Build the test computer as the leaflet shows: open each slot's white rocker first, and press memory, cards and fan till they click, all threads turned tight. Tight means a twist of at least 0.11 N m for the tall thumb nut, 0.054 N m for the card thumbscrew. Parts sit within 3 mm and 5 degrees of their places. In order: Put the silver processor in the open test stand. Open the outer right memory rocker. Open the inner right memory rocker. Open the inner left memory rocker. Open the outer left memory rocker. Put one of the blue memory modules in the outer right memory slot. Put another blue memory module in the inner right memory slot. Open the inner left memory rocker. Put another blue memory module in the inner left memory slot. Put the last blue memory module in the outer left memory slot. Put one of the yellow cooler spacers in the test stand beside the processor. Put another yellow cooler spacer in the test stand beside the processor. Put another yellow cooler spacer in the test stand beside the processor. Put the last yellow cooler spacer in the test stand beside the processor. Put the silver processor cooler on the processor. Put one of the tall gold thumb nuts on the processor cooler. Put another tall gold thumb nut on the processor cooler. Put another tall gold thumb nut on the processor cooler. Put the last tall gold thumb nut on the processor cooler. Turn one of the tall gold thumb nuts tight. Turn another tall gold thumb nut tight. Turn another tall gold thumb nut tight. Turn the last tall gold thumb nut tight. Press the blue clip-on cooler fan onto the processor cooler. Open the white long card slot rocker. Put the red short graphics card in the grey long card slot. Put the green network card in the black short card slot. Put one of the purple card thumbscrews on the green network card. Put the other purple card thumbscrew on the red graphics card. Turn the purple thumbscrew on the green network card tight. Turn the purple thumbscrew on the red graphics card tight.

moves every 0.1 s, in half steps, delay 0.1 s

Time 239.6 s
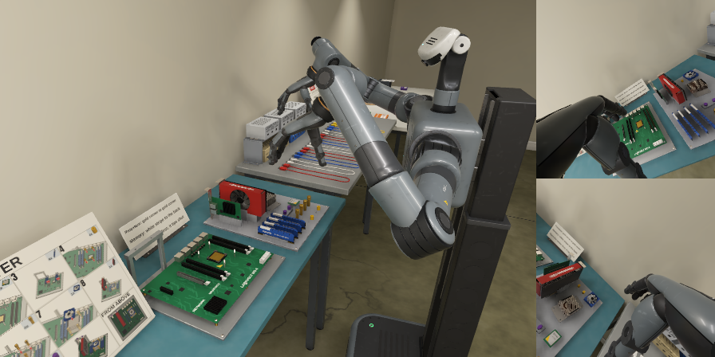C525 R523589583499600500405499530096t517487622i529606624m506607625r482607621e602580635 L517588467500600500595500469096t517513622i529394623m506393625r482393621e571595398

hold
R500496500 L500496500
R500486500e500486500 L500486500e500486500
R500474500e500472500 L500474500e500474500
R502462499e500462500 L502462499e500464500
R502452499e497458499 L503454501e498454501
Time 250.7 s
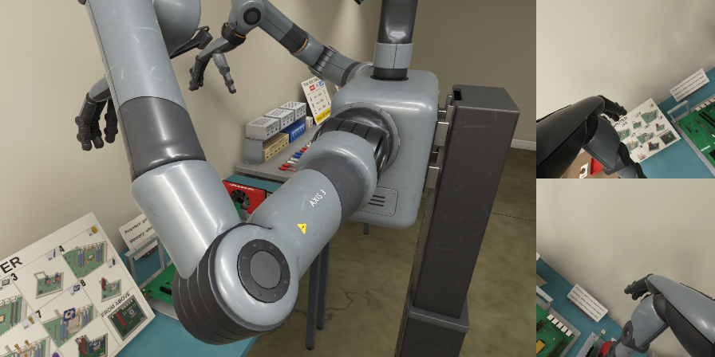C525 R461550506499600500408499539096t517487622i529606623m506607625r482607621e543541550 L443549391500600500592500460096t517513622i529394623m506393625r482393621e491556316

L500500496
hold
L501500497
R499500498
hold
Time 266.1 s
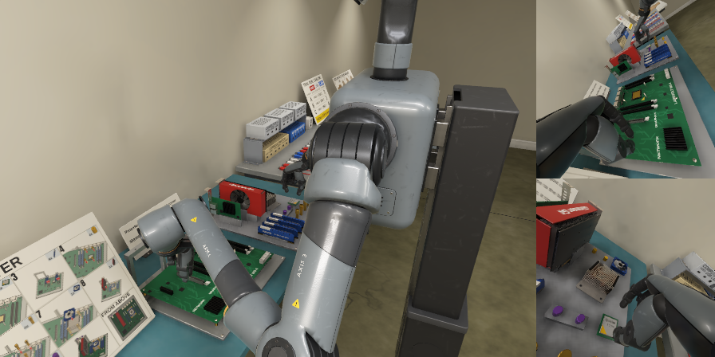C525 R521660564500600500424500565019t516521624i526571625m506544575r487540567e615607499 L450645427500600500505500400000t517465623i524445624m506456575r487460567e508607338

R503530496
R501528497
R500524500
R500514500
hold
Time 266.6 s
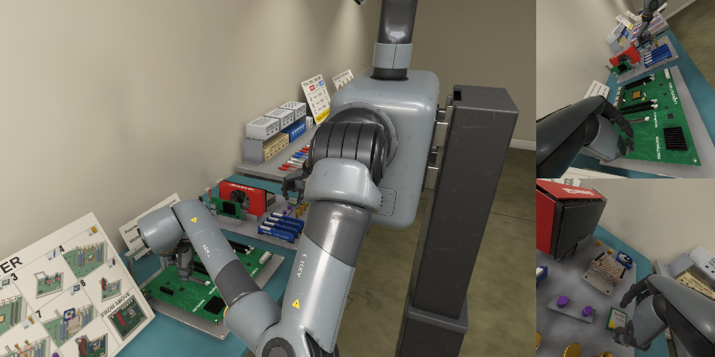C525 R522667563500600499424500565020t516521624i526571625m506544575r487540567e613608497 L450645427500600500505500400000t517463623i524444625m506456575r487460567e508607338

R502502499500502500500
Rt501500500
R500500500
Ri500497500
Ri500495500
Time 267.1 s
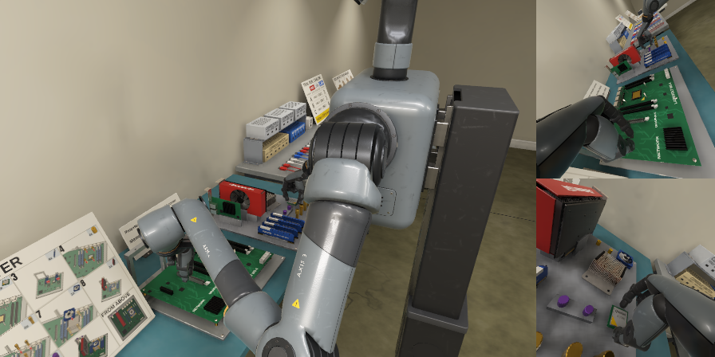C525 R522667563500600499425500566020t517521624i526571625m506544575r487540567e613609496 L450645427500600500505500400000t517463623i524444625m506456575r487460567e508607338

hold
Ri500495500
Rt500504499i500497499m500500499r500500499
Rt500508499i499495498m500500497r500500497
Rt500507499
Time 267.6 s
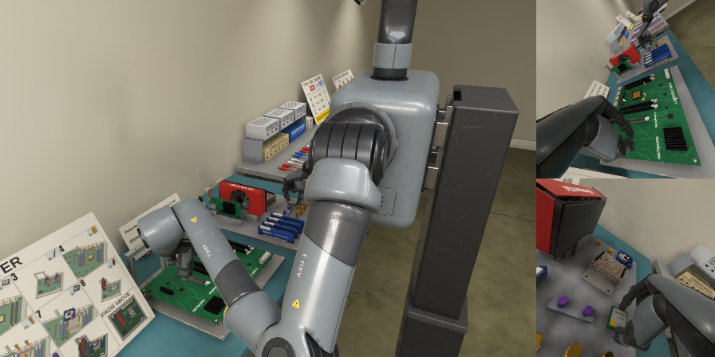C525 R522667563500600499425500566016t517522623i525565625m506544575r487540567e613609497 L450645427500600500505500400000t517463623i524444625m506456575r487460567e508607338

Rt501506499i500495499m500500497r500500497
Rm500500497r500500497
Rm500500497r500500497
Ri500496499m500500497r500500497
Rt500504500m500500497r500501498
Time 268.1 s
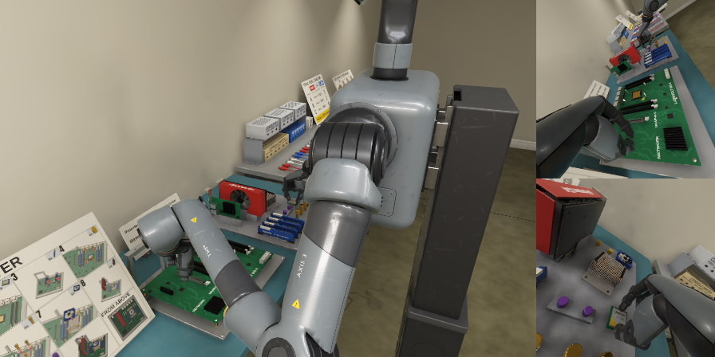C525 R522667563500600500425500566010t517527622i525563624m506544570r487540562e613609497 L450645427500600500505500400000t517463623i524444625m506456575r487460567e508607338

R500502500m500500497r500501498
R500500500
Rt500504499i499496499r500501499
hold
Rt501504499i500496499m500501499
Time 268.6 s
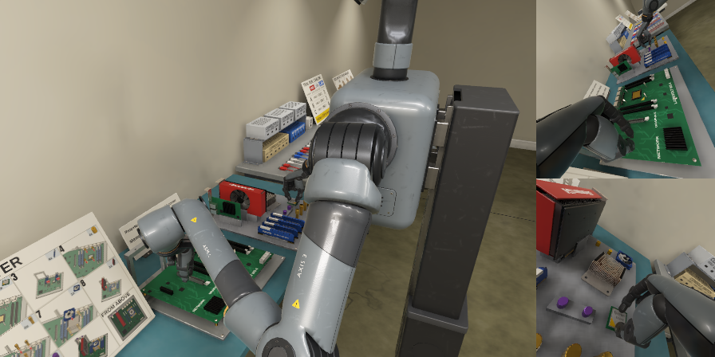C525 R521667563500600499425500566005t517530622i525559623m506544566r487542559e613609497 L450645427500600500505500400000t517463623i524444625m506456575r487460567e508607338

Rm500501498r500501499
Rr500501498
Rm500500498
hold
R500502500
R500500500
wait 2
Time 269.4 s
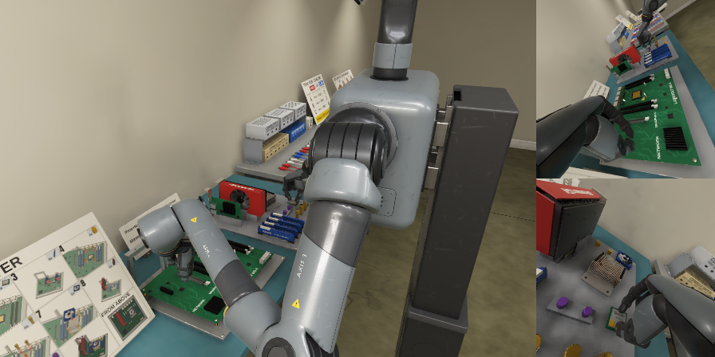C525 R521666563500600499425500566005t517530622i525559623m506545564r486543557e613609497 L450645427500600500505500400000t517463623i524444625m506456575r487460567e508607338

hold
R500498500
R500496500
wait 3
R500498500
hold
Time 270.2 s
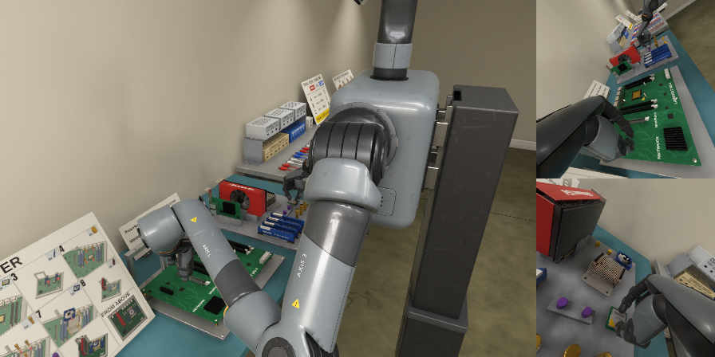C525 R521666563500600499425500566005t517530622i525559623m506545564r486543557e613608497 L450645427500600500505500400000t517463623i524444625m506456575r487460567e508607338

R500498500
hold
hold
R502492499
R502484499
R500482500
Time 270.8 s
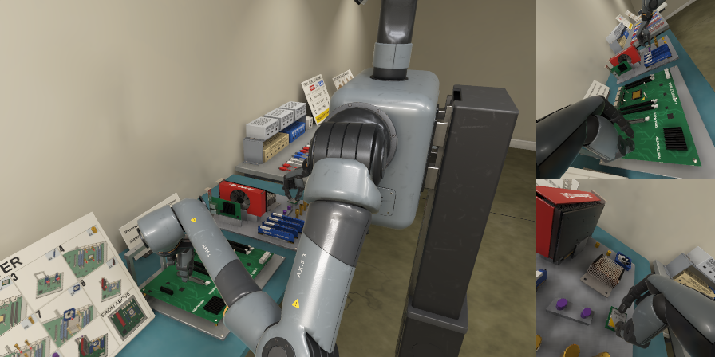C525 R522665563500600500425500566005t517530622i525559623m506545564r486543557e614608497 L450645427500600500505500400000t517463623i524444625m506456575r487460567e508607338

R498484501
R500490500
R500496500
hold
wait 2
R499474498
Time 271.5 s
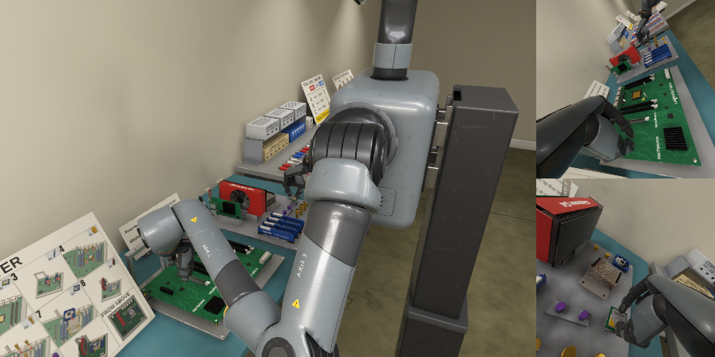C525 R522662563500600499425500566005t517530622i525559623m506545564r486543557e614608497 L450645427500600500505500400000t517463623i524444625m506456575r487460567e508607338

R499448498
R496442495500498500500
R493450490
R490456485
R486458480
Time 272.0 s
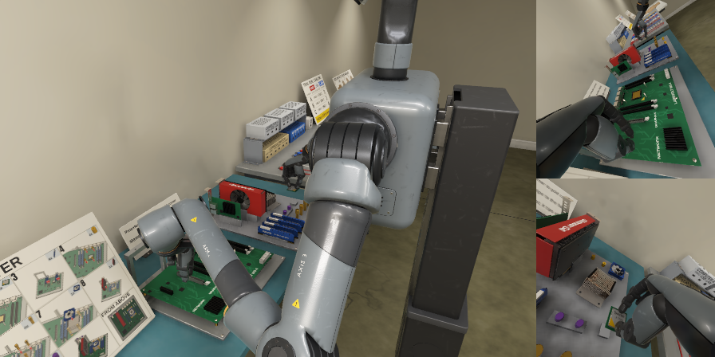C525 R521651562500600500424500565005t517530622i525559623m506545564r486543557e616606499 L450645427500600500505500400000t517463623i524444625m506456575r487460567e508607338

R481462476
R479466470
R474470464
R471474459
R466480454500498500500
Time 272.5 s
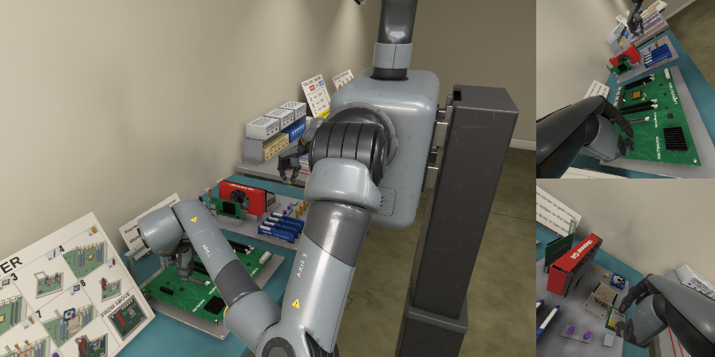C525 R516641555500600500424500565005t517530622i525559623m506545564r486543557e614607500 L450645427500600500505500400000t517463623i524444625m506456575r487460567e508607338

R460484446
R453488436
R450492429e467518501
R444494421
R440494414499498498500
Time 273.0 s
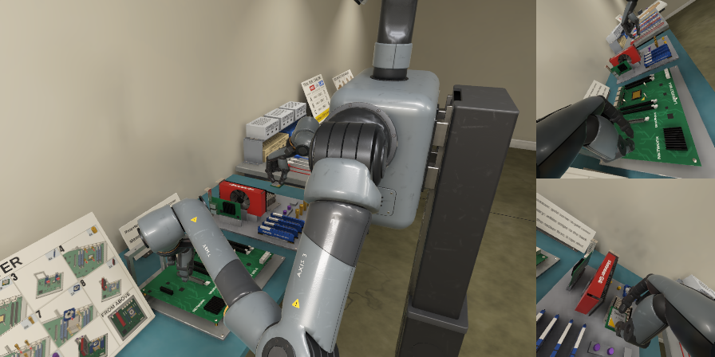C525 R504636539500600500424500565005t517530622i525559623m506545564r486543557e607611500 L450645427500600500505500400000t517463623i524444625m506456575r487460567e508607338

R436496411
R436496411
R436494411498498501500
R436494411
R437496413
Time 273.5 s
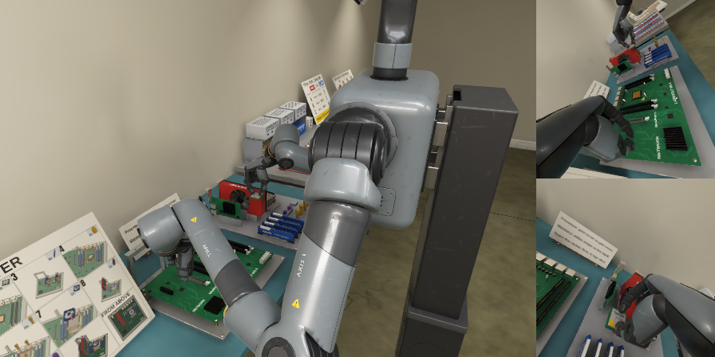C525 R487635515500600500423500564005t517530622i525559623m506545564r486543557e591618498 L450645427500600500505500400000t517463623i524444625m506456575r487460567e508607338

R438496414500498500500
R444496423e437508484
R454500433e446504489
R460506441e453500508
R464510449498498501500e458496514
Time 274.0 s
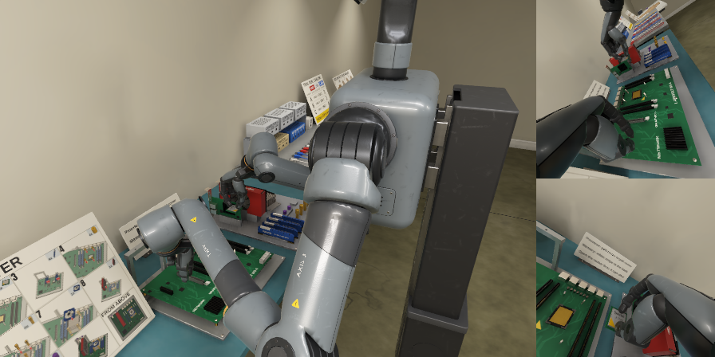C525 R471634493500600500423500563005t517530622i525559623m506545564r486543557e572621493 L450645427500600500505500400000t517463623i524444625m506456575r487460567e508607338

R468516458e463494516
R472522460e468494516
R477526467e477496507
R480530472
R484534477
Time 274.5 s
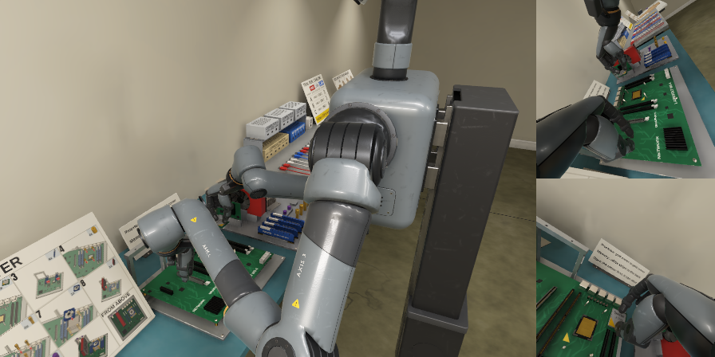C525 R463639481500600500422500563005t518530622i525559623m506545564r486543557e563620496 L450645427500600500505500400000t517463623i524444625m506456575r487460567e508607338

R489538481e492498506
R492546488e497498512
R495552494e504500505
R498552496500498500500e509500500
R501548497e509500500
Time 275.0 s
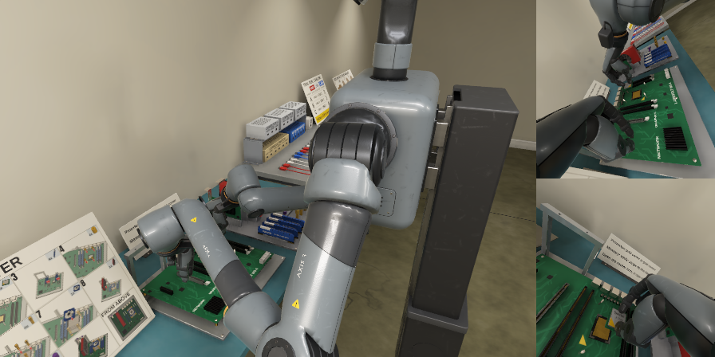C525 R460651477500600500422500563005t518530622i525559623m506545564r486543557e561620496 L450645427500600500505500400000t517463623i524444625m506456575r487460567e508607338

R502542499e507500501 L500500500
R500532500
R500518500
hold
hold
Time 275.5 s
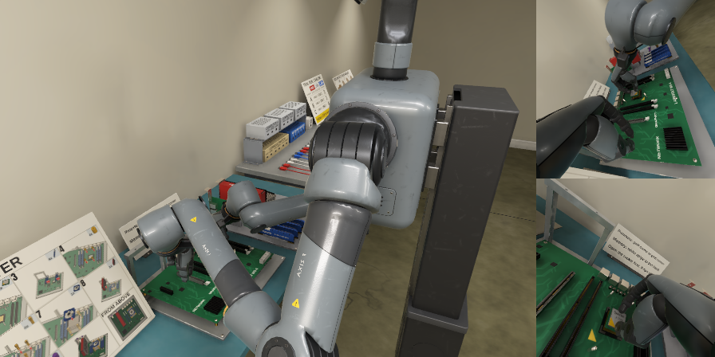C525 R459661476500600500421500562005t517530622i525559623m506545564r486543557e563620496 L450645427500600500505500400000t517463623i524444625m506456575r487460567e508607338

hold
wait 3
R500506500
R502510499500498500500
R502512499
R500512500
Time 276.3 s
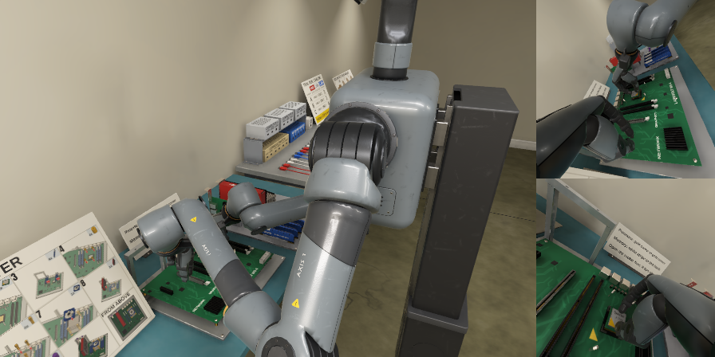C525 R460662476500600500421500561005t518530622i525559623m506545564r486543557e563620496 L450645427500600500505500400000t517463623i524444625m506456575r487460567e508607338

R500508500
R499502498
R498502496
hold
R500502500
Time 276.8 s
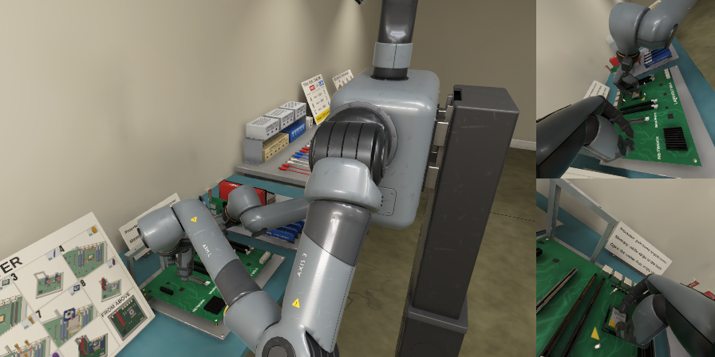C525 R460663476500600500421500561005t517530622i525559623m506545564r486543557e563620496 L450645427500600500505500400000t517463623i524444625m506456575r487460567e508607338

R501502502
R504502505
hold
R502500504
hold
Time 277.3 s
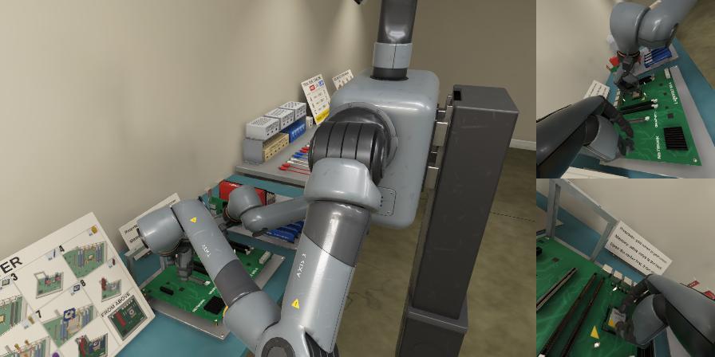C525 R460663476500600500421500561005t518530622i525559623m506545564r486543557e564620497 L450645427500600500506500400000t517463623i524444625m506456575r487460567e508607338

R500500500
R496502497
hold
hold
R499500498
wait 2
Rt500501500i500501500m500500502r500499502
Rt500497501i501506501m500499507r500499505
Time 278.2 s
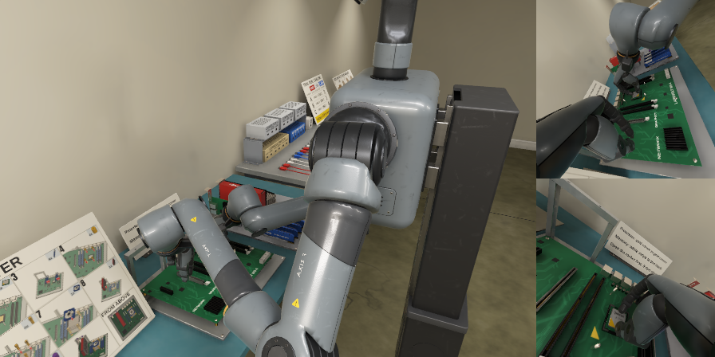C525 R460663476500600500421500561005t517530622i525559623m506545564r486543557e563620496 L450645427500600500505500400000t517463623i524444625m506456575r487460567e508607338

Rt500494501i501510502r500498509
Rt500493501m500500506r500498507
Rt500493501m500500506r500499505
Rt500495501i500502500
hold
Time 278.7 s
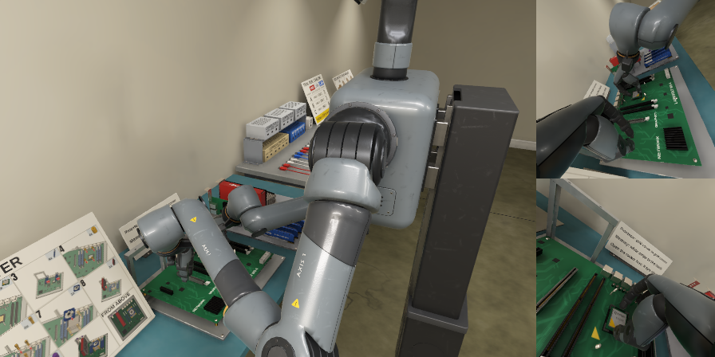C525 R460663476500600500421500561017t517523624i525568625m506544574r487540566e563620496 L450645427500600500505500400000t517463623i524444625m506456575r487460567e508607338

R500498500t500501500
R500482500
R500464500
R500456500
R500454500
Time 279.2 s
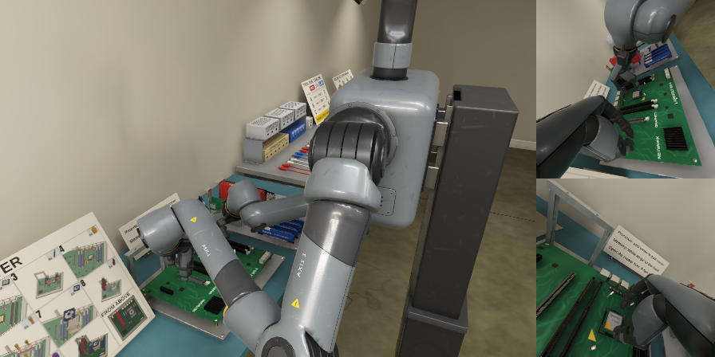C525 R460658476500600500421500561017t517523624i526569625m506544575r487540567e563620496 L450645427500600500505500400000t517463623i524444625m506456575r487460567e508607338

R500456500
R500464500
R500480500
hold
hold
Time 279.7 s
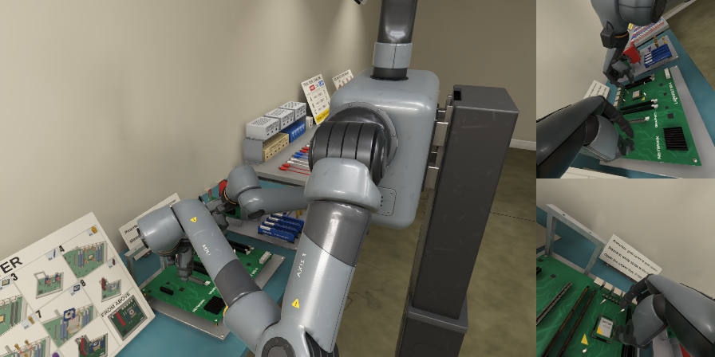C525 R460650476500600500421500561017t517523624i526569625m506544575r487540567e562620496 L450645427500600500505500400000t517463623i524444625m506456575r487460567e508607338

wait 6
Ri500501500
Rt500493501i501510502m500501509
Rt500480501i502519502m500509529
Rt500470499i503530499m500537545
Rt500471497i503527497m500559538
Rm500547520
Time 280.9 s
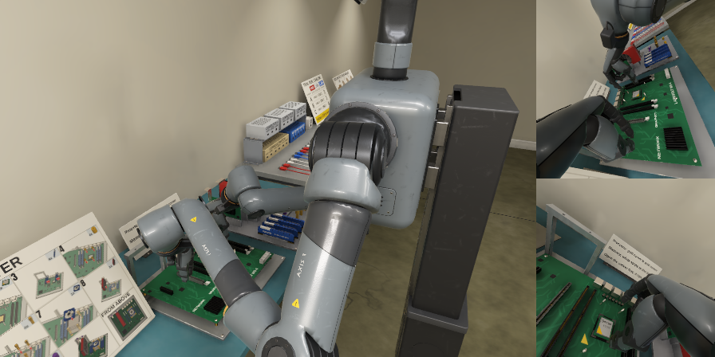C525 R460650476500600500421500561049t517505625i527589627m506553605r487540567e561620496 L450645427500600500505500400000t517463623i524444625m506456575r487460567e508607338

Rm500528502
Rm500512499
hold
R508500507500494500500t500505501i499492501m500493500e509498518
R521502521500480500500t500510502i499486501m500487500
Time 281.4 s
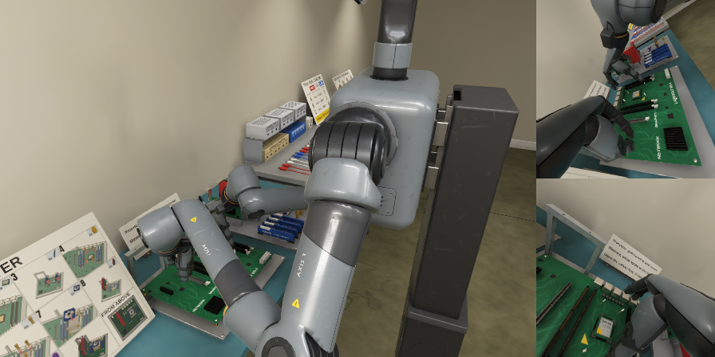C525 R460650476500600500421500561096t517487622i529606624m506606624r487540567e561620496 L450645427500600500505500400000t517463623i524444625m506456575r487460567e508607338

R536502533500466500500t500512501i499486500m500487500 L508502512
R549500545500458500500t500514501i499488500m500488501 L525506537500502500500
R556500551500452500500t500512500i499488500m500488500 L541510560500506500500
R559502552500450500500t500512500i499487500m500488500 L552516575498508501500
R559502552498448501500t500512500i499488500m500488500 L559520585498508501500
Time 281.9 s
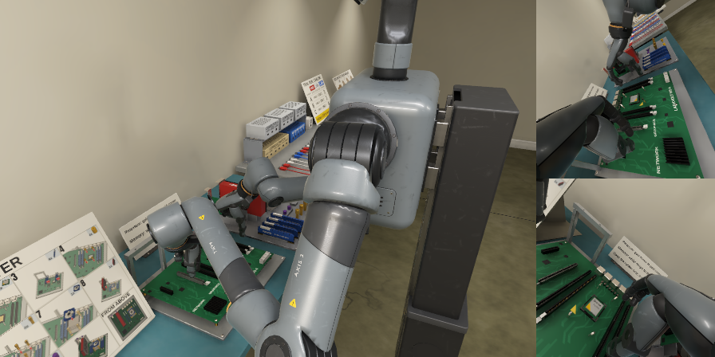C525 R470650485500600501406500533066t517504624i527586625m506587625r487540567e576616511 L454646434500600500503500400000t517463623i524444625m506456575r487460567e508609342

R557502552497448499500t500511500i499488500m500488500 L559520589500508500500e502528555
R557502552499450498500t500510500i499488500m500488500 L559518589500508500500e503528561
R556502551499450498500t500509500i499489500m500488500 L561520588500508500500
R558500550497450499500t500510500i500495500m500495500 L561520588500508500500
R558500550497450499500t500510500i500496500m500495500e523374575 L560522586502508499500
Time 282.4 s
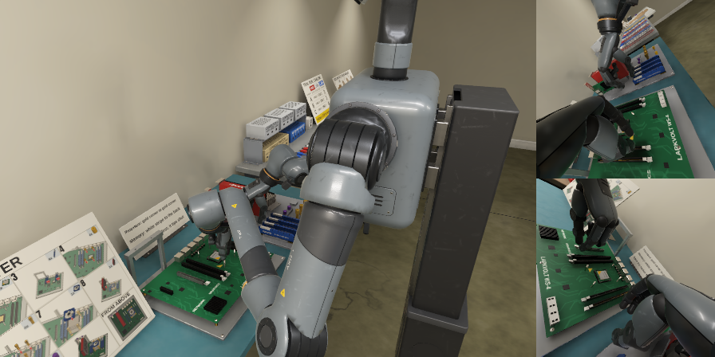C525 R486651499501600501401501484031t517520624i525567625m506568625r487540567e595596532 L471652458500600499496499400000t517463623i524444625m506456575r487460567e507616357

R557502552500448500500t500501499m500498499 L554522578502508499500
R555504553500448500500t500504499i500495499m500494499r500500498 L543520566
R555504553497450499500t500503500i500499500m500498500r500499500 L533522550500504500500
R556504555499452498500t500503500i500499500r500499500 L526524534501504502500
R551504551499454498500t500500501i500502500r500500501 L517520521
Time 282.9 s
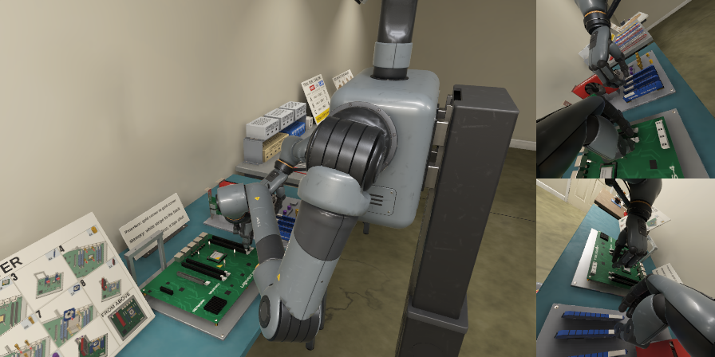C525 R502652513500600500420500439016t517528623i525561624m506561624r487540566e596561548 L484658478500600498489498401000t517463623i524444625m506456575r487460567e507619371

R545506542499458498500t500501500i500501500m500501500
R536506533497464499500 L501502502
R527508524497472499500t500502500
R519512520499478498500
R516520514501482497500
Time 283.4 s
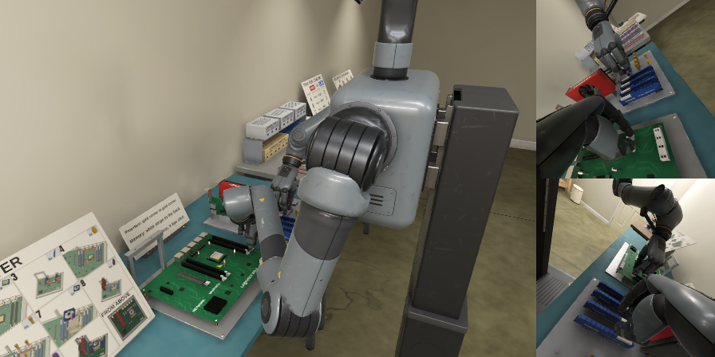C525 R513654523500600499447499415016t517530624i525563625m506563624r487540567e595553550 L486660481499600499489499401000t517463623i524444625m506456575r487460567e508619373

R512518510499488498500
R504510505 L500500500500502500500
hold
hold
hold
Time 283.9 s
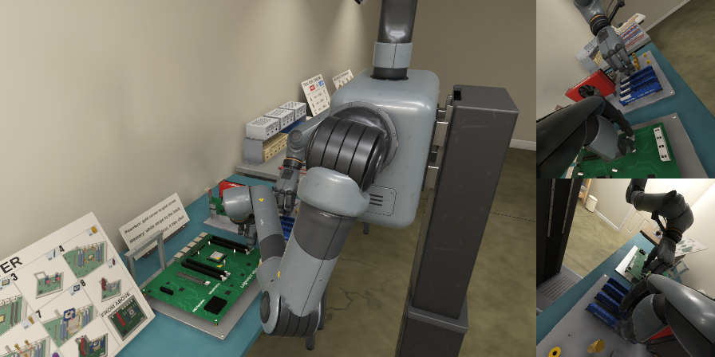C525 R516657526501600499455500411015t517531624i525563625m506563624r487540567e594556550 L486660481499600499488499401000t517463623i524444625m506456575r487460567e508619373

hold
R498516501
R496534502 L500502500
R498536501 L500512500
R498528501 L500524500
R500516500 L500530500
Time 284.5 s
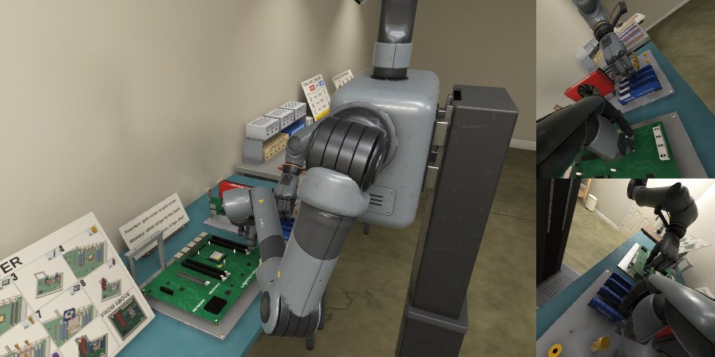C525 R515663526501600499455499411015t517531624i525563625m506563624r487540567e594561549 L486662481499600499488499401000t517463623i524444625m506456575r487460567e508619373

R502506499503500501500 L500526500
L497522499499500498500i500498501
R501506502 L496510500
Rm500502501 L495496498
L495482498i501495502
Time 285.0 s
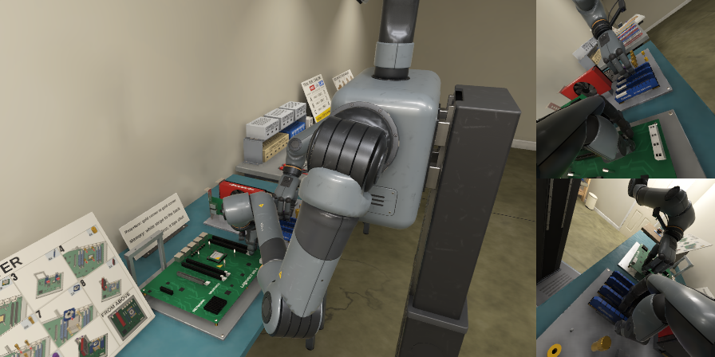C525 R515664526500600500455500411015t517531624i525563625m506561624r487540567e593562549 L487665481500600499487499401000t517464624i524446624m506456575r487460567e508619373

L492470493
Rm500503502 L490470485i500499500e500500491
L486478476i500501499
L481484465
L475490452
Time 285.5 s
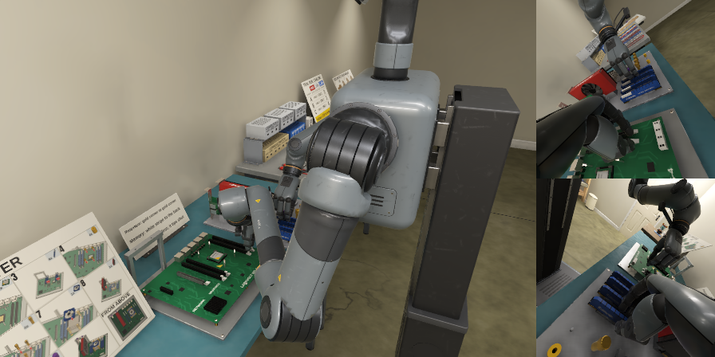C525 R515664526500600499455499411015t517531624i525563625m506562625r487540567e594562549 L484659476500600499488499401000t517464624i524443625m506456575r487460567e508619371

R501506502501500497500 L468494440
L464496431
L463500429
L466502439
Rm500503501 L475506452
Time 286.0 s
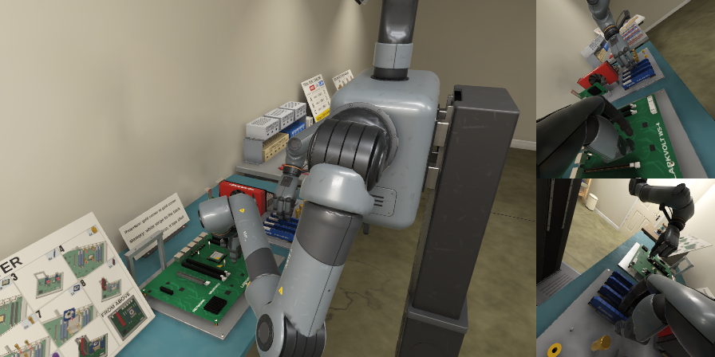C525 R515664526500600499455499411015t517531624i525563625m506562625r487540567e593562549 L475658459500600499488499401000t517463624i524444625m506456575r487460567e507616357

L481514465
L484520472
L490514485
hold
hold
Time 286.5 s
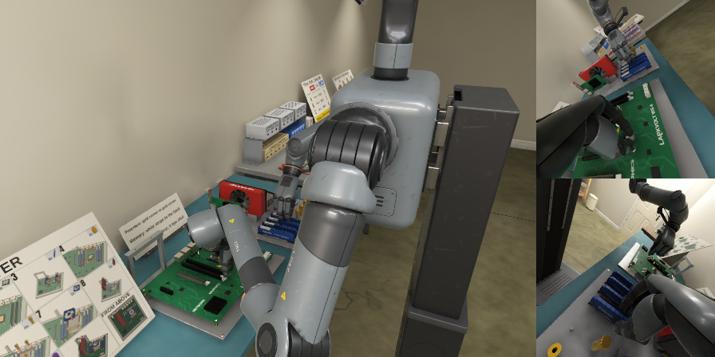C525 R515664526500600499455499411015t517531624i525563625m506563625r487540567e593562549 L471661451500600499488499401000t517463624i524444625m506456575r487460567e507613350

Rm500502501
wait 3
Rt500503500i500498500m500498500
Rt500506500i500495500m500495500
Rm500495500
Rt500505500i500495500m500496501
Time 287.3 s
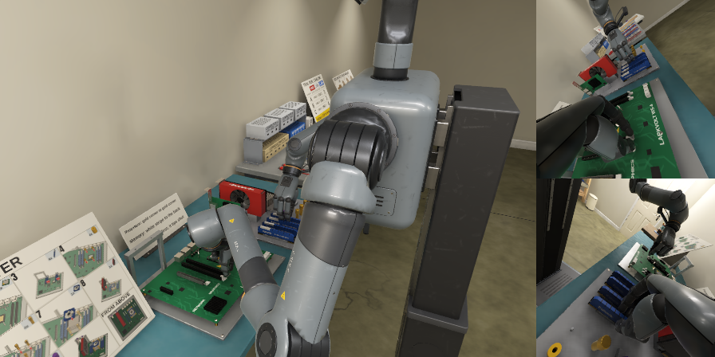C525 R515664526500600499455499411008t517534624i525560625m506558624r487540567e593562549 L471661451500600499488499401000t517463624i524444625m506456575r487460567e507613350

Ri500495500m500499501
Rt500500499i500495500m500501500
R501506502t500503499i500499499m500499499
Rt501512496i500496498m500495498r500500499
Rt502522492i499492496m500491496r500500497
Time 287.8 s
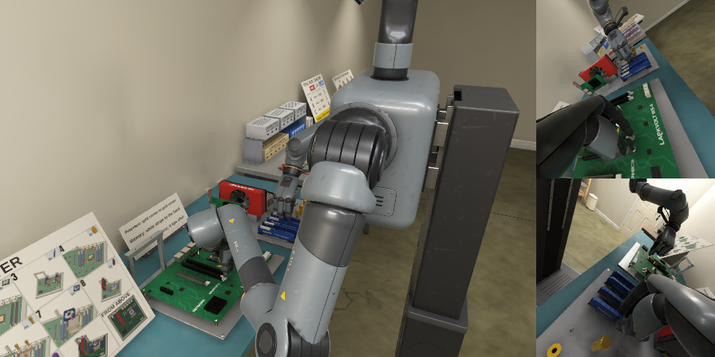C525 R515664526500600499455500411004t517535624i524556625m506556624r487540567e593562549 L471661451500600499488499401000t517463624i524444625m506456575r487460567e507613350

Rt503527489i499487495m500488495
Rm500488494r500500497 L498502501
R501498502r500500497 L498512501e509504505
R501492502r500500497 L501524502
R501486502r500500497 L501528502
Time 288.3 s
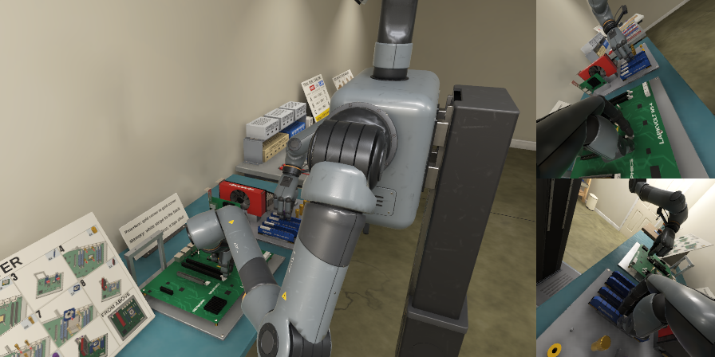C525 R515663526501600499455500411001t516539623i524556625m506556624r487540562e593562549 L471663451501600499488499401000t517463624i524444625m506456575r487460567e508614350

R501482502 L500526500
R502488499r500501497 L501522497i500499501
L496510500
L495498498i500496502
Rt504524489r500501498 L495482498
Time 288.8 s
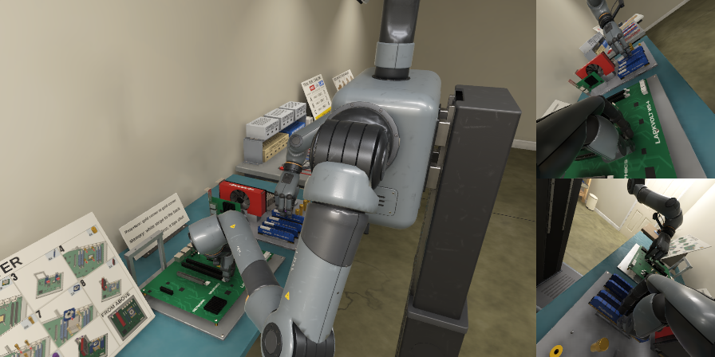C525 R516661526501600500455500411001t516539623i524556625m506556624r487541558e594560549 L472665451501600499488499401000t517465624i524447624m506456575r487460567e509614351

L495470498t499498500i500495502
L495466494500498500500
L492468488500496500500t500499500i500501500
L486474480500496500500t500501500i500502499
L476474474500494500500i500502499
